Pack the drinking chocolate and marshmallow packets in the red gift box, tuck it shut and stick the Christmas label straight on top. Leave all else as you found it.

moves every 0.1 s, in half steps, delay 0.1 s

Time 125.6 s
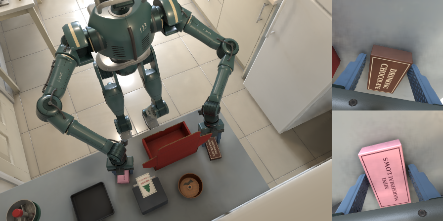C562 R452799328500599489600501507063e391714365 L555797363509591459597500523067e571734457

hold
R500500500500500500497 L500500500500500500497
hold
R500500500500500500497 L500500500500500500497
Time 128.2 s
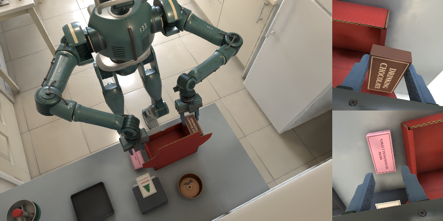C562 R469773346504599490590501544039e395701366 L527769379514591461593501536055e572723455

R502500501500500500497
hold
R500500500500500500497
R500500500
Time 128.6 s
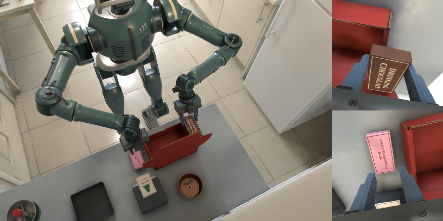C562 R469773346504599490590501544034e396701366 L527769379514591461593501536055e572723454

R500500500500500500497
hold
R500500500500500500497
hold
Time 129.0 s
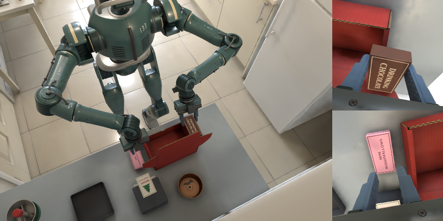C562 R469773346504599490590501544027e396701366 L527769379514591461593501536055e572723454

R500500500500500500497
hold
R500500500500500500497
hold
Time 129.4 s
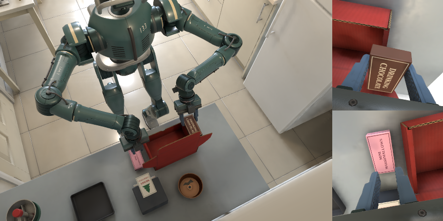C562 R469773346504599490590501544021e396701366 L527769379514591461593501536055e572723454

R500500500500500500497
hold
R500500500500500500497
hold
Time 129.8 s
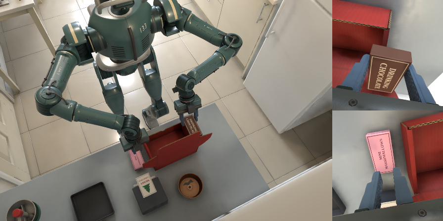C562 R469773346504599490590501544015e396701366 L527769379514591461593501536055e572723454

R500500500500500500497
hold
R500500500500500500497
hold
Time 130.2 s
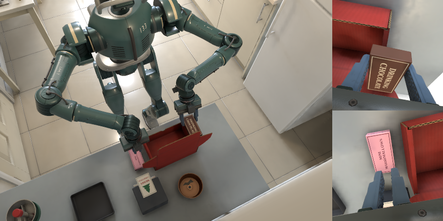C562 R469773346504599490590501544009e396701366 L527769379514591461593501536055e572723454

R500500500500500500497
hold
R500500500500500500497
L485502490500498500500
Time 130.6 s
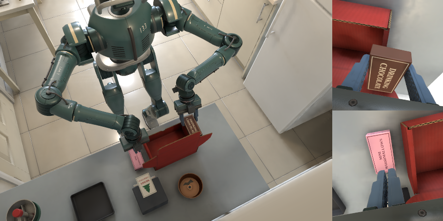C562 R469773346504599490590501544000e396701366 L527769379514591461593501536055e572723454

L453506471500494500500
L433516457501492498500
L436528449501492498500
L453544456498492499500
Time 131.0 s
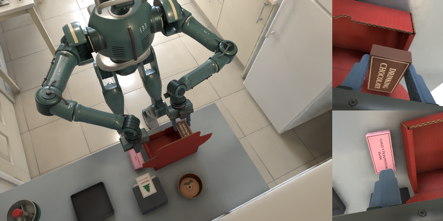C562 R469773346504599490590501544000e396701366 L515773371517591463591500541055e562725441

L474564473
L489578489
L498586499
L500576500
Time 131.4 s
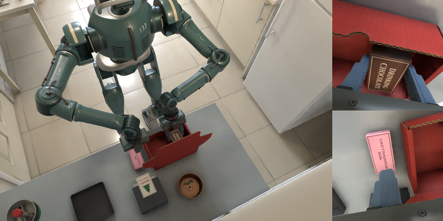C562 R469773346504599490590501544000e396701366 L511786367517591462590501543055e558731438

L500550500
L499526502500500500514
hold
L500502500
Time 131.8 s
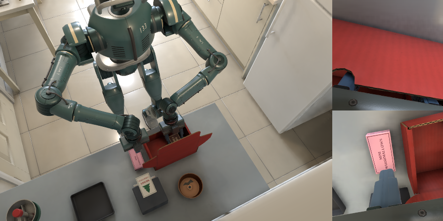C562 R469773346504599490590501544000e396701366 L512796367517591462590501543069e557737438

hold
hold
hold
R476530516503510493540
R456556530506518485540 L500492500
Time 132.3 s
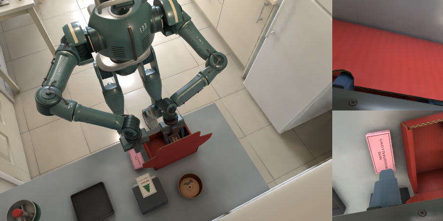C562 R468775347506599491591499542002e393702366 L512796367517591462590501543069e557737438

R465544523504512489540 L500458500
R488514508501504496540 L501422498500500500497
R501500503502500501540 L504412500
R500500500502500501539 L506416500502498501500
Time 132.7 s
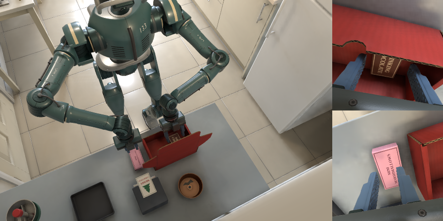C562 R463781350510599492593493536033e387705367 L512785367517591462590501543066e558732438

R500500500500500500500 L512432503504486506497
L521448502504474512500
L529458503505468515497
L529464503505466515500
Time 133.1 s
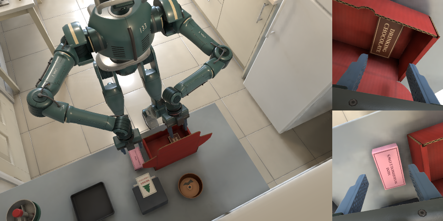C562 R463781350510599493593493536068e387705367 L515771367516593466584505554060e560725438

L529466503506468513497
L529466503506468513500
L529464503508466514497
L529466503508466514500
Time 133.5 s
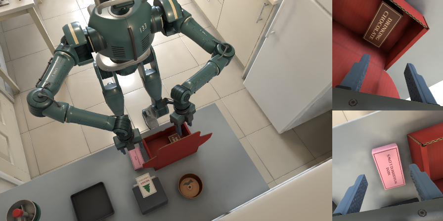C562 R463781350510599493593493536068e387705367 L522763368513596476565511576054e562722440

L527466502505468515497
L527466502505468515500
L529466503506468513497
L528468500506468513500
